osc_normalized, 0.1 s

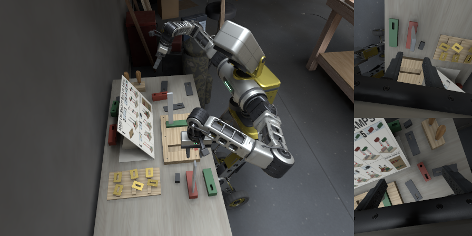R 385 -359 329, 40 -14 -91, -34 -94 0, 110. L 389 294 308, 1 0 -100, 97 -24 1, 40. Base. Camera 606 785 1102, -19 -65 -74, -96 29 -1

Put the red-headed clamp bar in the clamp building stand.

[0.000, 0.000, 0.000, 0.000, 0.000, 0.000, -1.00, 0.001, 0.027, -0.033, 0.003, -0.001, 0.015, 0.27, 0.000, 0.000, 0.000]
